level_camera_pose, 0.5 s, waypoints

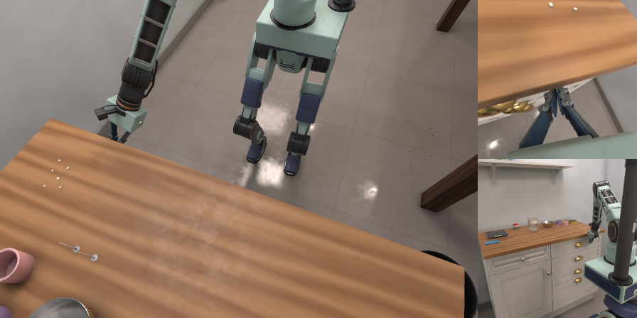R -424 704 439, -50 79 -36, -83 -33 45, 3. Camera 1514, -4 87 50, 100 4 0
R394676360450579464417467545003

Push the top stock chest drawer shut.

R392676357450579464417467545007
